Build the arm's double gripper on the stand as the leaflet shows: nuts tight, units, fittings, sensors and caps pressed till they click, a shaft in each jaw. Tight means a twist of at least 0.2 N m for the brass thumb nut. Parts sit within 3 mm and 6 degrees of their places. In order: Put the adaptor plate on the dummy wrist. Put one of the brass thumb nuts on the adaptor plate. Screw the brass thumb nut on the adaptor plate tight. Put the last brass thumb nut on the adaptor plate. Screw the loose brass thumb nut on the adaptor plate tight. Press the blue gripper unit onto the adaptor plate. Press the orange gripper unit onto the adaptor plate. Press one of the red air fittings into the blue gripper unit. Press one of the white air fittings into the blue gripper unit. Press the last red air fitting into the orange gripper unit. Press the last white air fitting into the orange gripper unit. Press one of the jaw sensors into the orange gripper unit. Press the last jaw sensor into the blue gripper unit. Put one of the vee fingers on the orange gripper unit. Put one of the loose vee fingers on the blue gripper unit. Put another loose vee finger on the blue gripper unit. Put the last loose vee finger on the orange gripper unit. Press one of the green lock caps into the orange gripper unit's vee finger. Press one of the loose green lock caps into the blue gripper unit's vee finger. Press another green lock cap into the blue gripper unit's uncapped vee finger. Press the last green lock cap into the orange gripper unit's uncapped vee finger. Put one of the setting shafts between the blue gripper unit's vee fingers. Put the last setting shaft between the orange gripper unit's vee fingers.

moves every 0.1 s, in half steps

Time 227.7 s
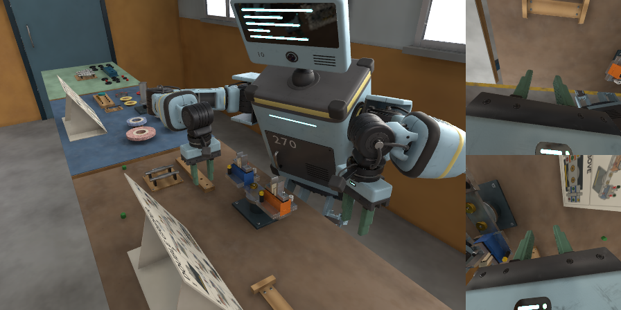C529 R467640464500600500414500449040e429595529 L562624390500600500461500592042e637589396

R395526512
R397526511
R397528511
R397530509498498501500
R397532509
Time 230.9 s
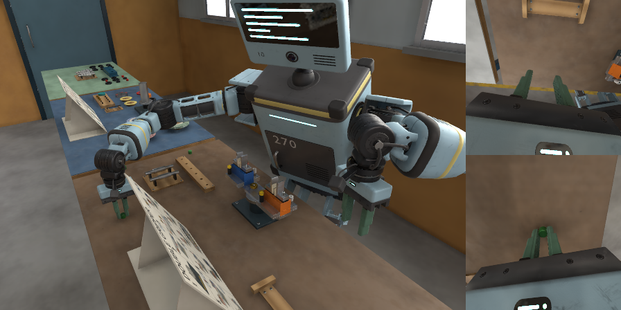C529 R396678472499600500415499448016e426612542 L563624390500600500461500592042e637589396

R502490499
R504472499
R518454499
R545446496
R569446496
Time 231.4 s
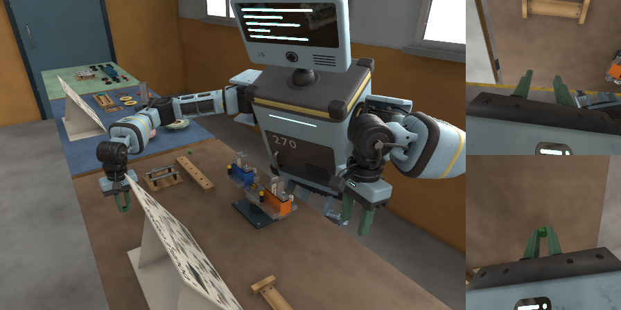C529 R401669471499600500415499448016e426608544 L562624390500600500461500592042e637589396

R585450494
R593456492e498478509
R595458491
R595462493
R599466492
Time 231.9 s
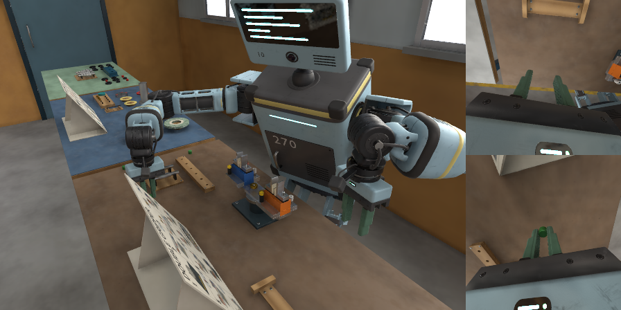C529 R426657469499600500415499448016e425603546 L563624390500600500461500592042e637589396

R599466492
R599468492
R599470492
R599470492e507480457
R597470492e508478454
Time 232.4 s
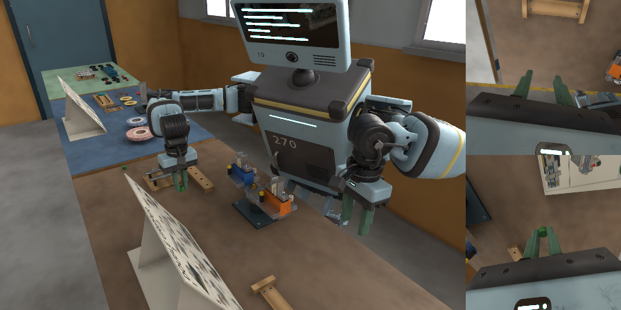C529 R454648467499600500415499448016e426600539 L562624390500600500461500592042e637589396

R597472492e511478449
R599472492e514484443
R599472492e518484437
R599474492e525480431
R599474490e532472427
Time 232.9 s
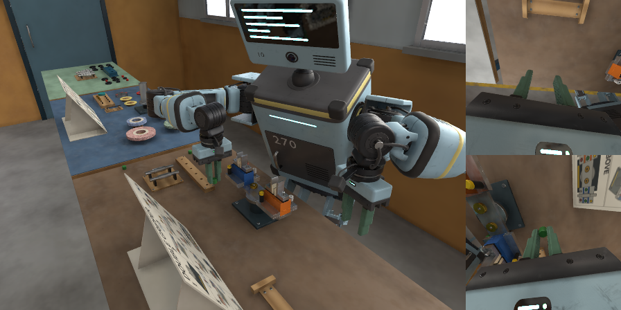C529 R481640465499600500415499448016e431594523 L562624390500600500461500592042e637589396

R599476492
R601474491
R599476492
R599476492
R593478492
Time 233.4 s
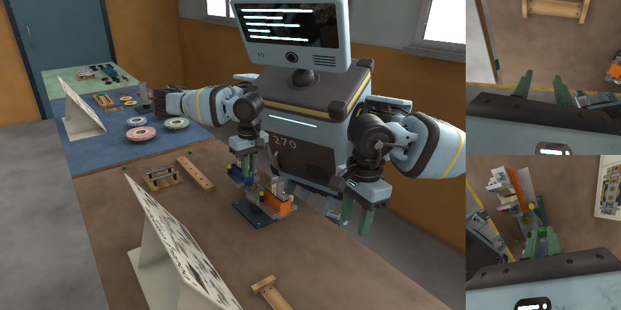C529 R509633463499600500415499448016e443587502 L562624390500600500461500592042e637589396

R579482493
R555494496
R530514496
R512528499
R502532501
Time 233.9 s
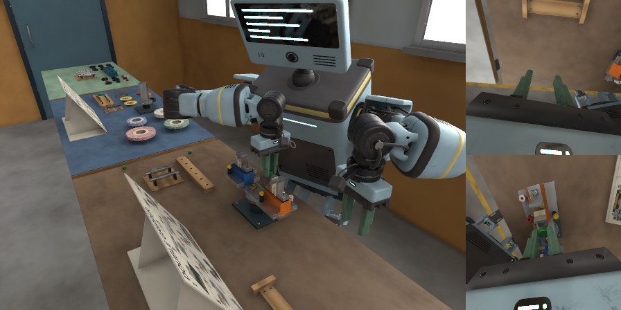C529 R522634462499600500415500448016e452586493 L563624390500600500461500592042e637589396

R500524500
hold
R500502500
hold
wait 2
R503502495
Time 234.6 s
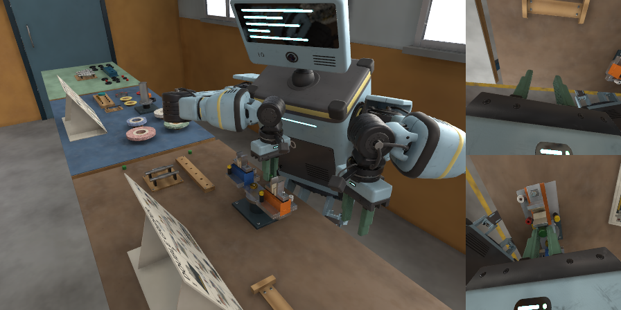C529 R522637462500600500415500448016e452588493 L563624390500600500461500592042e637589396

R504506491
R502510493
R501512498
R500516500
R501518502
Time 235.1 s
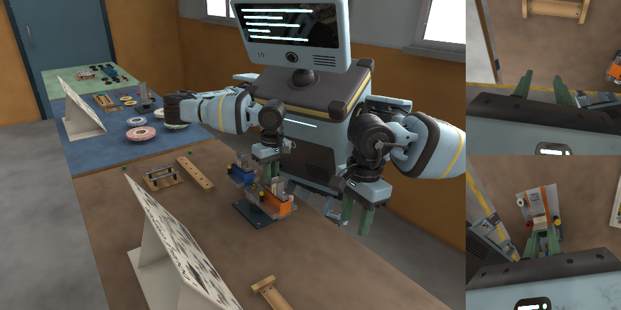C529 R522639461500600500415500448016e452589492 L563624390500600500461500592042e637589396

R500524500
R499518498
hold
hold
hold
R500506500
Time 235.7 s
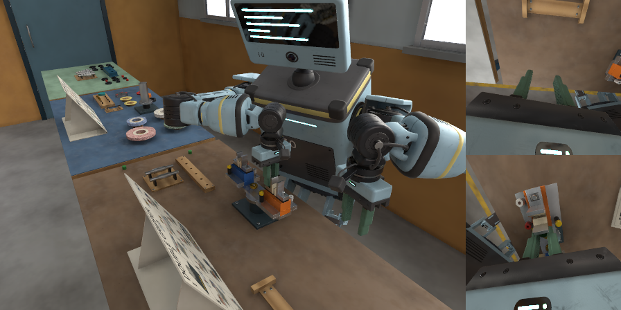C529 R522642461500600500415500448016e452590492 L563624390500600500461500592042e637589396

R500498500
hold
hold
hold
hold
R500498500500500500519
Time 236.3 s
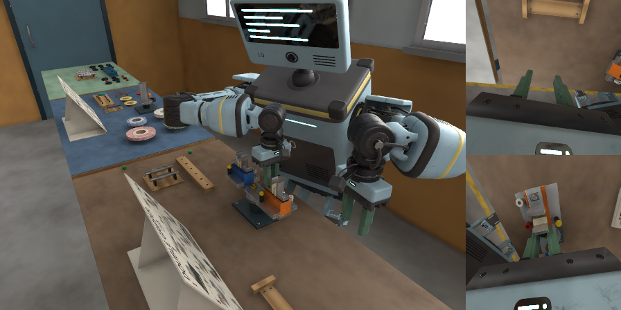C529 R522642461500600500415500448017e452590492 L562624390500600500461500592042e637589396

hold
hold
hold
R499496498
R499478498
